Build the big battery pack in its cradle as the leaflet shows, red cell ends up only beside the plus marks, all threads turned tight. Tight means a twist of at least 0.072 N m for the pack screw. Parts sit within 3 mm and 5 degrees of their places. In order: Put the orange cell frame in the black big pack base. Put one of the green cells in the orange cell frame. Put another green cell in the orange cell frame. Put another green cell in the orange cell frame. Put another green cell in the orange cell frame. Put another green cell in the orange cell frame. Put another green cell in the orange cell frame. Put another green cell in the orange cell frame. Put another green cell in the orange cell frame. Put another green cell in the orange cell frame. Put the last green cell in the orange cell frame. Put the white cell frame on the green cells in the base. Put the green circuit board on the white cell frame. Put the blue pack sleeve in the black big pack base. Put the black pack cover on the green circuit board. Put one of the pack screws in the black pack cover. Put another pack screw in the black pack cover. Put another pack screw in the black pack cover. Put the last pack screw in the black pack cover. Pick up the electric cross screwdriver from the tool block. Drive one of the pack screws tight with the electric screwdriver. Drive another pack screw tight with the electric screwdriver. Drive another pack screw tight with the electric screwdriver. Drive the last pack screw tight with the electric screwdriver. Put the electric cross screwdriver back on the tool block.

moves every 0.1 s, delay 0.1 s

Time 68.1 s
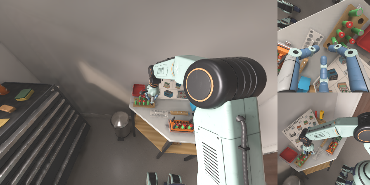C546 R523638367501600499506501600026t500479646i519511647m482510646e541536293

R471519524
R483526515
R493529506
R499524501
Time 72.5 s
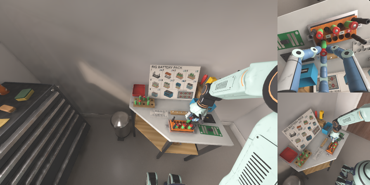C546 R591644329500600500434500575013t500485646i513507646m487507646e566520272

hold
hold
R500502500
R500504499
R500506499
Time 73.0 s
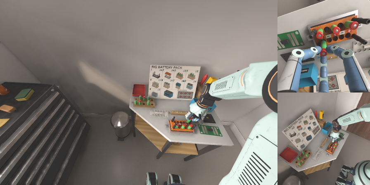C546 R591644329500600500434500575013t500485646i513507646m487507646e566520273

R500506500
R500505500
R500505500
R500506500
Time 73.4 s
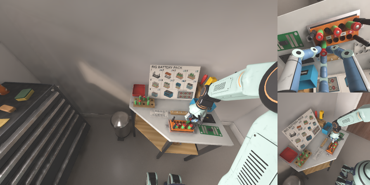C546 R591647329500600500434500575013t500485646i513507646m487507646e567521274

R500506500i491493494
R500505500
R500505500
R500504500
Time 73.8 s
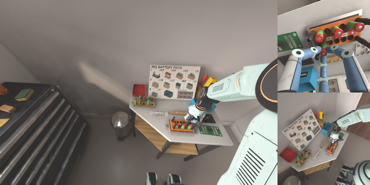C546 R591649329500600500434500575013t500485646i513506646m487507646e567522276

R500503500t500505498i494496497m505496497
Rt500501500i499499500m501499500
Rt500498500i501501500m498501500
Rt500496500i503502500m497502500
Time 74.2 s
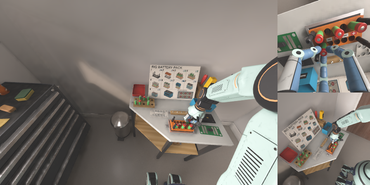C546 R591650329500600500434500575015t500484646i514507647m487507647e567523276

hold
Rt500499500
Ri502501500m498501500
Rt500499500i502501500m498501500
Ri501501500
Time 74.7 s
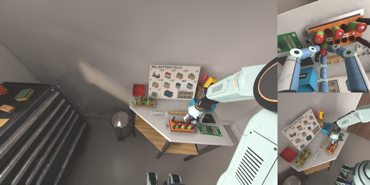C546 R591650329500600500434500575023t500480646i517509646m483509646e567523276

Ri501501500m499501500
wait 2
R500490500
R498480501t500499500i501501500m499501500
R490477505500497500500
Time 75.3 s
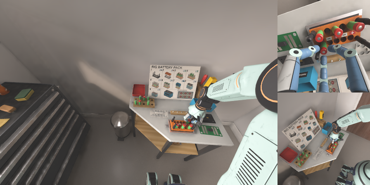C546 R590646329500600500434500575025t500479646i518510646m482510646e566521273

R481480510500495500500
R469489517500492500500
R459498521500489500500
R456502523500488501500
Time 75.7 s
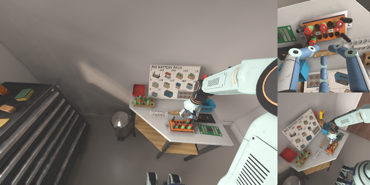C546 R577641336501600500425501566027t500479646i519511646m481511646e561520273

R455503524500488501500
R455503524500488501500
R455503523500488501500
R455502524501489501500
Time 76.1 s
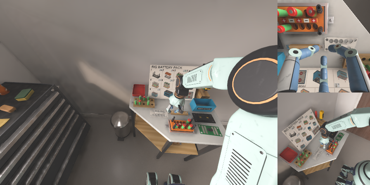C546 R558642347500600499414501551027t500479646i519511646m481511646e555524280

R455503524501489500500
R456503523501488500500
R455503523500488501500
R455503524500488501500
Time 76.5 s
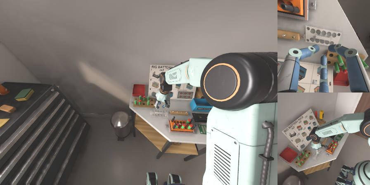C546 R538643358501600499407501535027t500479646i519511646m481511646e547530287

R455503524501488501500
R456503523501488501500
R457503523500489501500
R462502520500490500500
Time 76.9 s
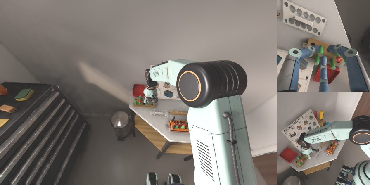C546 R518645368500600499402501518027t500479646i519511646m481511646e538539295

R468502517501491500500
R474502513501493501500
R479502510501495501500
R488501507
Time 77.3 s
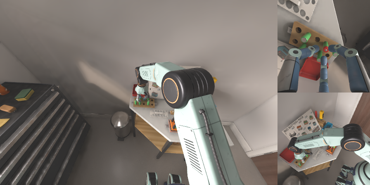C546 R506645374500600500400500507027t500479646i519511646m481511646e532546300

R497500502500499500500
hold
hold
R500509501
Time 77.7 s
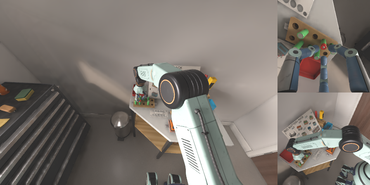C546 R505645375501600500400501506027t500479646i519511646m481511646e531547300

R500518501
R500519501
R500514500
R501508499
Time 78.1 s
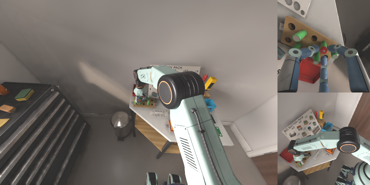C546 R505653375500600500400500506027t500479646i519511646m481511646e531550302

R501503500
hold
Rt500504500i496498500m504498500
hold
Rt500504500i496498500m504498500
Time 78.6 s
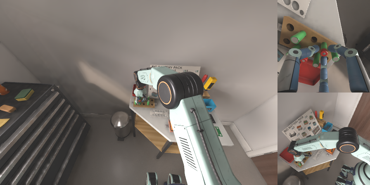C546 R505653375500600500400500506023t500481646i517510647m483510646e531551302

Rt500504500i496498500m504497500
Rt500504500i496498500m504497500
Rt500504500i496497500m504497500
Rt500501499i497498498m503498498
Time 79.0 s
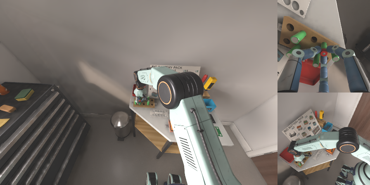C546 R505653375500600500400500506015t500484647i514508647m486508647e531551302

Rt500505497i493496495m507496495
Rt500508495i489494493m511494493
hold
Rm510495495
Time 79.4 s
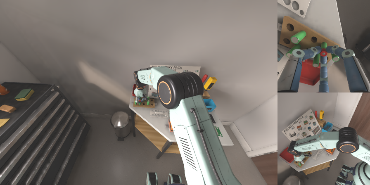C546 R505653375500600500400500506013t500485646i513507646m487507646e531551302

Rt500507497
hold
hold
R500487500
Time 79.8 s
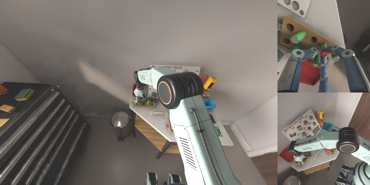C546 R505653375500600500400500506013t500485646i513507646m488507646e531551302

R501475499
R509468493500502500500
R519468486500503500500
R532472478500505500500
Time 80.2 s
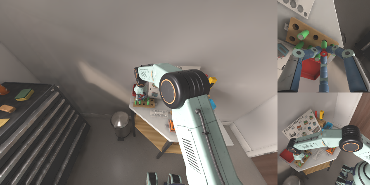C546 R508643373500600500400500508013t500485646i513507646m488507646e534542297

R540479473500506500500
R543483471499507500500
R544484470499507500500
R545486469499507500500
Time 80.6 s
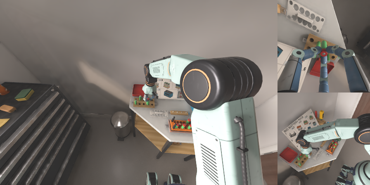C546 R525633361500600500401500517013t500485646i513507646m488507646e544528284

R545487469499507500500
R544488470499507499500
R545488470499507499500
R545489469499507499500
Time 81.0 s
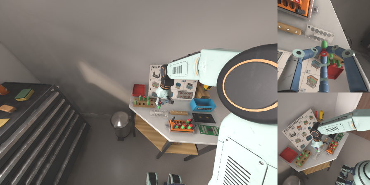C546 R545628348500600501404499528013t500485646i513507646m488507646e552519271

R545491469499507499500
R543495471500506499500
R537501475500506500500
R525515483499504500500
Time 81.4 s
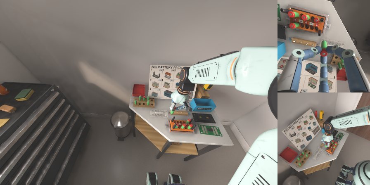C546 R564625334500600501407499537013t500485646i513507646m488507646e556514261

R512529492499502499500
R504535498
R501532500
R500525500
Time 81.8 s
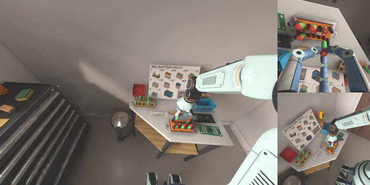C546 R569637331500600500408500540013t500485646i513507646m488507646e558517267

R500519500
R500511500
hold
hold
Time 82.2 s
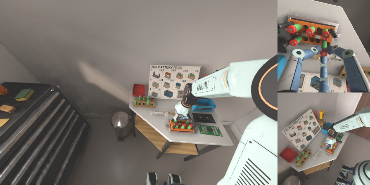C546 R569644331500600500408500540013t500485646i513507646m488507646e559519271

hold
R500501500500500499500
R500503500500500498500
R500505500500500498500i490494495m509494495
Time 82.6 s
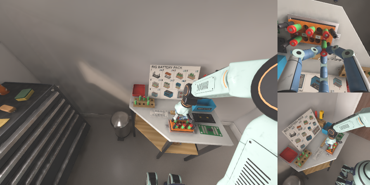C546 R569644331501600500408501540013t500485646i513507646m488507646e558519271

R499506500
R500506500
R500505500
R500505500
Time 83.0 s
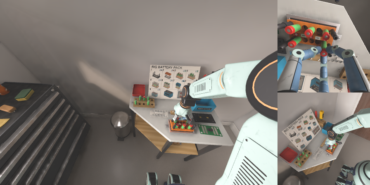C546 R569647331502600500408502540013t500485646i513507646m487507646e558520273

R500505500
R500506500
R500506500
R500504500
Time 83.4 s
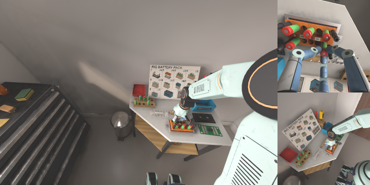C546 R569649331502600500408502540013t500485646i513507646m487507646e559521275

R500503499t500507497i492495496m508495496
R500502499t500503499i497498499m503498499
R500501500t500499500i501500500m499500500
Rt500497500i502501500m498501500
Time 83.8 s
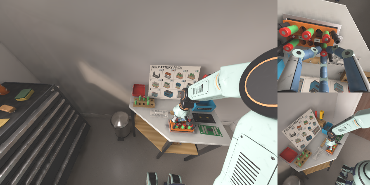C546 R569651331502600500408502540014t500485646i513508646m487507646e559521275

Rt500497500i503502500m497502500
hold
hold
Rt500499500i501501500m499501500
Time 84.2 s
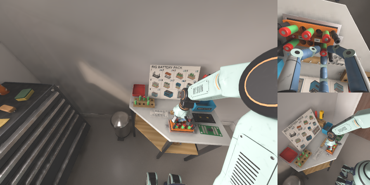C546 R569651331502600500408502540022t500481646i517510647m483509646e559521275

Rt500499500i501501500m499501500
Rt500499500m499501500
Rt500499500
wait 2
R500488500
R499475502t500499500i501501500m499501500
R491470509500501500500
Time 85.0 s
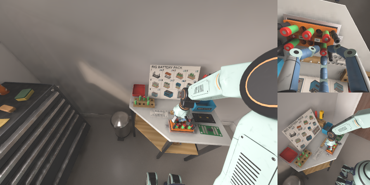C546 R569647331502600500408502540024t500480646i517510647m483510646e558519271

R481471519500502500500
R471481530500502500500i501500500
R464492537500503501500
R462498540499504501500
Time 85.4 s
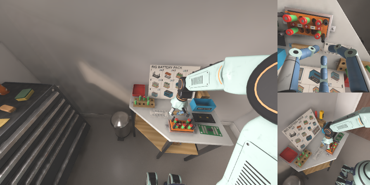C546 R559637341503600500410502543026t500479646i518511647m482511646e554520274

R461499540500504501500
R461500539501503501500
R461500539501503501500
R462500540500504501500
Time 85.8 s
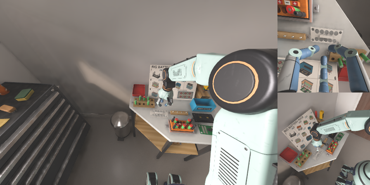C546 R542636359502600500412502548026t500479646i519511647m482511646e548529286

R461500540500504501500
R461501540501503502500
R462503539501503502500
R467511534501503501500
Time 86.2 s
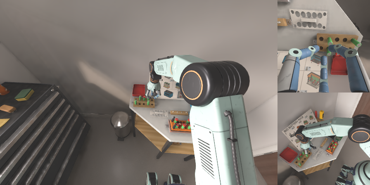C546 R525636376501600499415501552026t500479646i519511647m482511646e540543299

R472521528501502500500
R484530518
R494533507501501501500
R500528501
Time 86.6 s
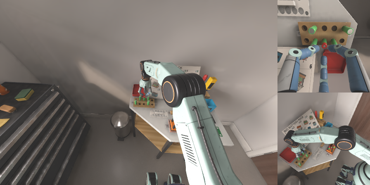C546 R515646386501600499416501555026t500479646i519511647m482511646e535557307

R501518500
R500510500
R500503500
hold
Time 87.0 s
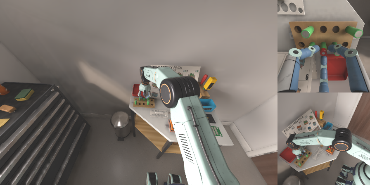C546 R515654386500600500417500555026t500479646i519511647m482511646e535559308

Rt500504500i496498500m504497500
hold
Rt500504500i496497500
Rt500504500i495497500m504498500
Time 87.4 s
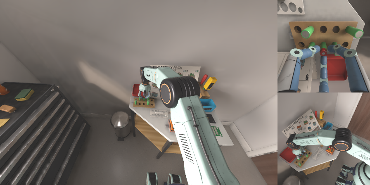C546 R515653386500600500417500555020t500482646i516509647m485509647e535558308

Rt500504500m504498500
Rt500500501m504498500
Rt500502499i496498498m504498498
Rt500506497i492495495m507496495
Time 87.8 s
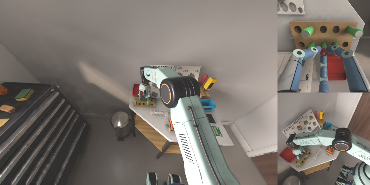C546 R515653387500600500417500555015t500484647i514508648m487508647e535558308

Rt500509495i488494493m511494493
hold
Ri490494494m510494495
hold
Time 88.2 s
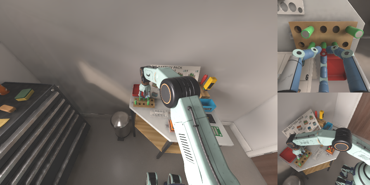C546 R515653386500600500417500555013t500485646i513507646m487507646e535558308

hold
R500488500
R501475499
R504462496
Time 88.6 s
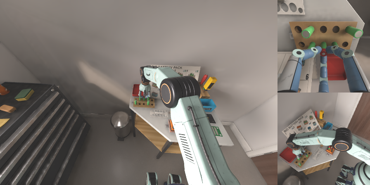C546 R515650386500600500417500555013t500485646i513507646m487507646e535556307

R509455492
R520460483
R531471474
R537480468
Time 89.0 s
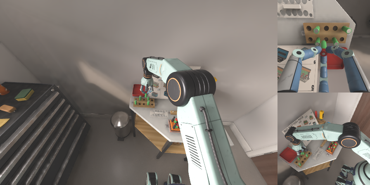C546 R521633381500600500417500555013t500485646i513507646m487507646e541541298

R539488466
R540494466
R541496465
R541498465
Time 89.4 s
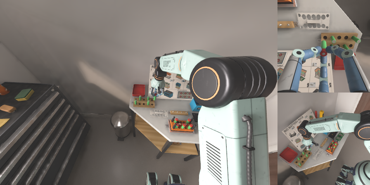C546 R539628366499600500417499555013t500485646i513507646m487507646e549528285

R540499465
R541500465
R540501465
R540504466
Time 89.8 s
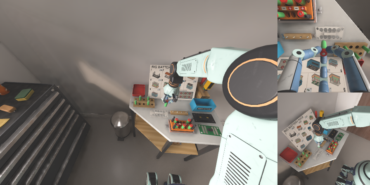C546 R557628350499600500417499555013t500485646i513507646m487507646e555520273

R539507466
R537513468500500499500
R533518472
R524523480
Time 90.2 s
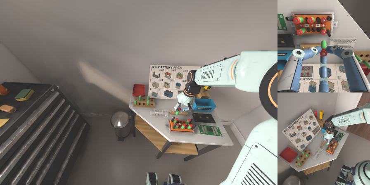C546 R573632335499600501417499555013t500485646i513507646m487507646e560517267

R515525488
R508522494
R503517497
R501510499
